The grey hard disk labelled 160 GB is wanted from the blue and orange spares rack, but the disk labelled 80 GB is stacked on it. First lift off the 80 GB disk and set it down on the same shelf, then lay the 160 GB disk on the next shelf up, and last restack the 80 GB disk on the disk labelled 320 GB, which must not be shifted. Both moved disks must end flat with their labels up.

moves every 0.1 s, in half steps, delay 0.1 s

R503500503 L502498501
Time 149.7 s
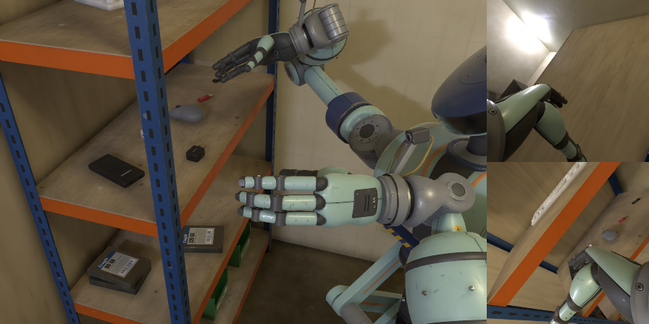C534 R495593475428529437446534577096t515488623i521606624m504606625r487607622e544621550 L509587369412517544547540578096t515512623i521394624m504394625r487393622e574635302

R503504503 L502504501
R503518503e500512500 L503518503e505532496
R502536501e500528500 L503534503e503550497
R502548501e498540499 L502546501e503560497
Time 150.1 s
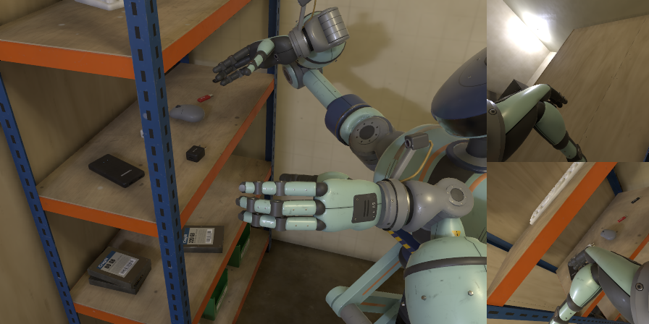C534 R495596474428529436445534577096t515488623i521606624m504606625r487607622e543623550 L509591369412517545547540578096t515512623i521394624m504394625r487393622e574637302

R503546503e498540499 L502542501e505558496
R503538503e506532500 L502536501e503554497
R504522505e520512504 L502522501e502540499
hold
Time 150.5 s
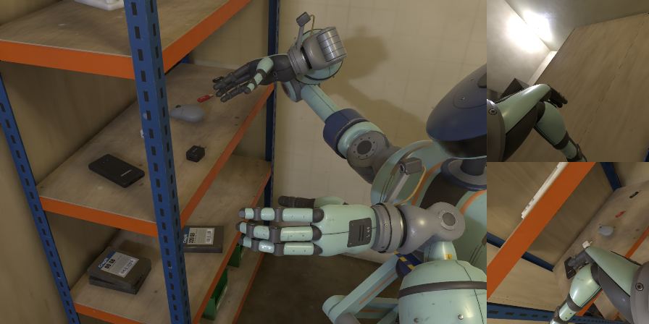C534 R495605474428529436445534577096t515488623i521606624m504606625r487607622e542633549 L509600369412517545547540578096t515512623i521394624m504394625r487393622e574647302

hold
hold
hold
hold
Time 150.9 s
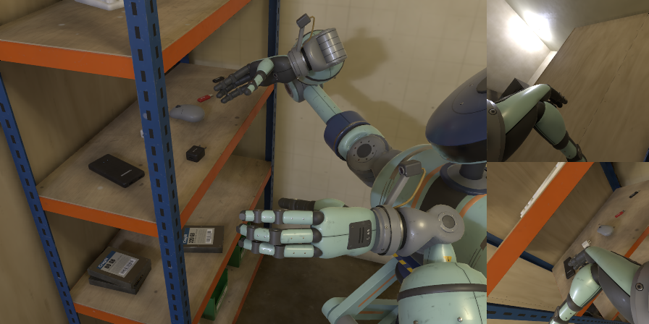C534 R495606475428529437446534577096t515488623i521606624m504606625r487607622e544633550 L509600369412517545547540578096t515512623i521394624m504394625r487393622e574648302

Rt501492497i501508497m500512498r498514494
Ri501507497m500512497
Ri501506497m500511497r499513494
Rt500497499i501506497m500506499r500506497
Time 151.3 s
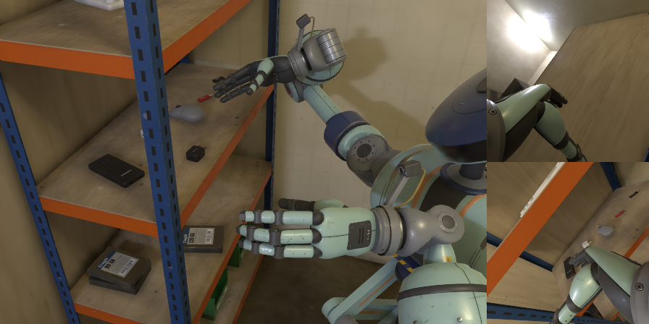C534 R495606475428529437446534577096t516481621i522610622m504617623r486619617e544633550 L509600369412517545547540578096t515512623i521394624m504394625r487393622e574648302

hold
Rm500502500
Ri501506497
Ri501506497
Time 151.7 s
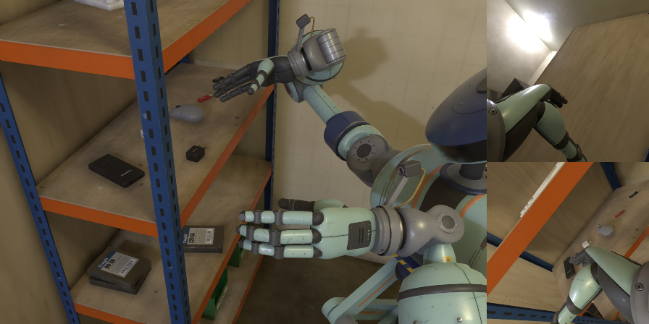C534 R495606475428529436446534577096t516480620i522613621m504622623r486623615e544633550 L509600369412517545547540578096t515512623i521394624m504394625r487393622e574648302

Ri501506497
Ri500506497
Ri500506496
Ri500506496
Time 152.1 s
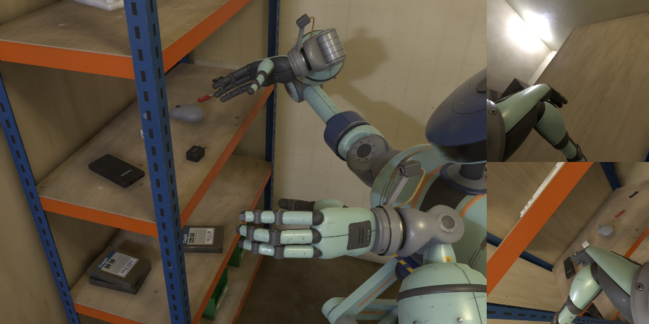C534 R495606475428529437446534577096t516480620i523620618m504622623r486623615e544633550 L509600369412517545547540578096t515512623i521394624m504394625r487393622e574648302

hold
Ri501506496
R503500503i501506496
R506500505
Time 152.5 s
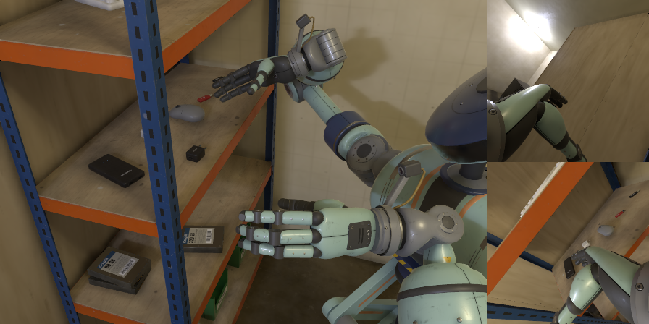C534 R495606475428529437446534577096t516480620i523623615m504622623r486623615e544633550 L509600369412517545547540578096t515512623i521394624m504394625r487393622e574648302

Ri500502498
hold
hold
R508500498494500495500i500503498
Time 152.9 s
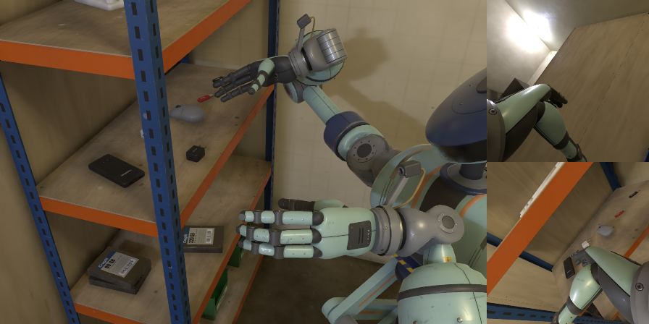C534 R495606475428529436446534577096t516480620i524624615m504622623r486623615e544634550 L509600369412517545547540578096t515512623i521394624m504394625r487393622e574648302

R512502490490502488500
R516502483485504484500
R519504480482504481500i500501499
R518508476478504475500
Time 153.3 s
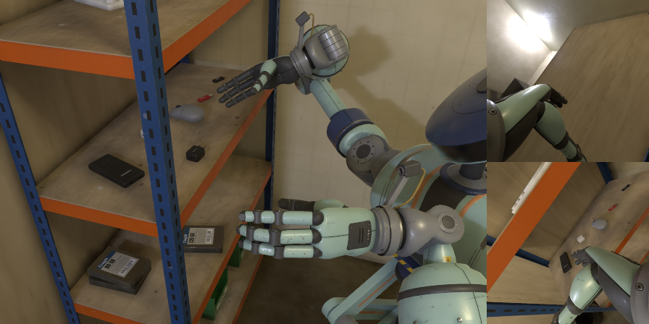C534 R497606472429530436451545574096t516479620i524627613m504622623r486623614e549628551 L509600369412517545547540578096t515512623i521394624m504394625r487393622e574648302

R515512474475504474500
R513516475475504472500i500503498
R509522476473504473500
R504526478473506473500i500503498
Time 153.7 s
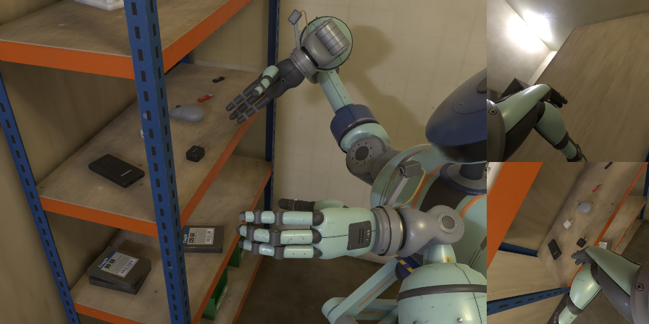C534 R500610466433531433465566566096t516479620i523625614m504622623r486623614e555620550 L509600369412517545547540578096t515512623i521394624m504394625r487393622e574648302

R501530481473506473500
R501532481475506472500i500499500
R499534484475506472500
R499534484475508472500
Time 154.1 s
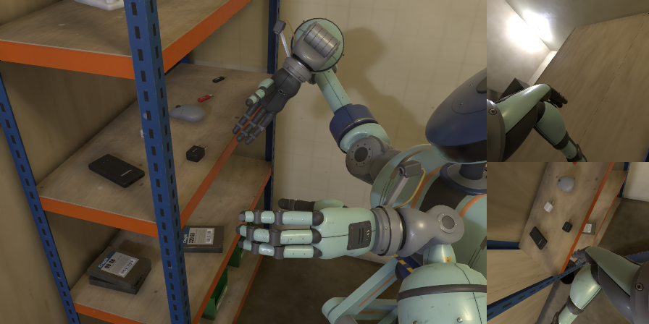C534 R500616461436531430483583553096t516479620i523626613m504622623r486623614e553619549 L509600369412517545547540578096t515512623i521394624m504394625r487393622e574648302

R500536485475508472500
R500536487477508472500i500500501
R498536488477508472500
R498538488479510471500
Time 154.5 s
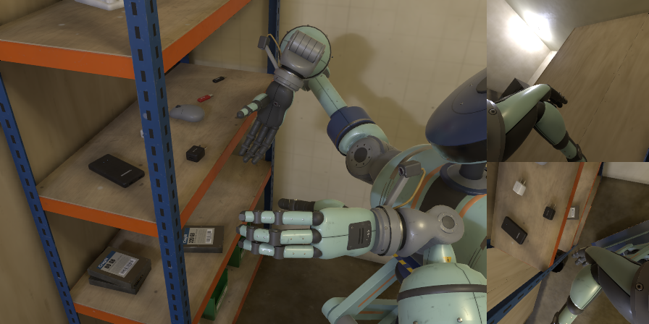C534 R499624457438532428505593537096t516479620i523627613m504622623r486623614e548624549 L509600369412517545547540578096t515512623i521394624m504394625r487393622e574648302

R501540489479510471500
R503540491479510471500
R503542495480512468500i500501500
R503544497480512468500
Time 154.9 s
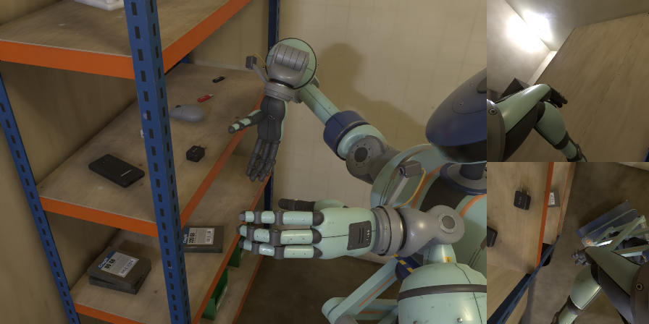C534 R499633454440534428528594520096t516479620i523626614m504622623r486623614e541633548 L509600369412517545547540578096t515512623i521394624m504394625r487393622e574648302

R503546497481512470500e440584474
R503548495482514470500e458574473
R505546494486516469500e476558482
R506544494486516469500e485552484 L505496503
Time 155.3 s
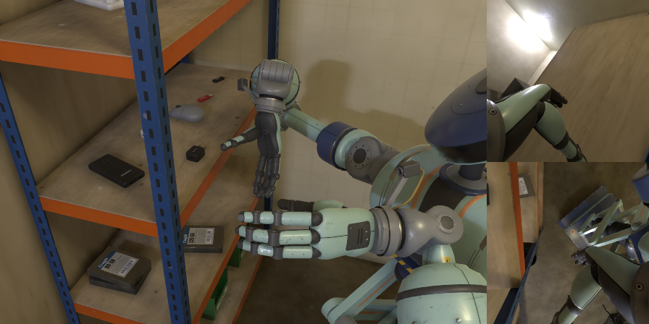C534 R499643452440538429551586504096t516479620i523625614m504622623r486623614e529652543 L508600369412517545547540578096t515512623i521394624m504394625r487393622e574648302

R504544493486516469500e492548486
R502548493486516469500
R503548495486516469500
R503554497488518468500
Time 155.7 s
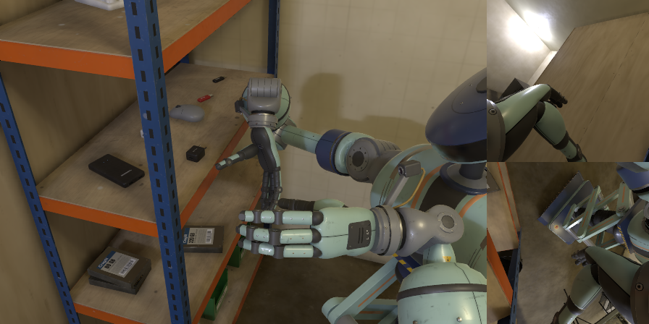C534 R499653450442545432569571488096t516479620i523625614m504622623r486623614e526665538 L509600369412517545547540578096t515512623i521394624m504394625r487393622e574648302

R500558500489518470500
R499562504487518471500
R498570507485520471500
R495578512486524473500
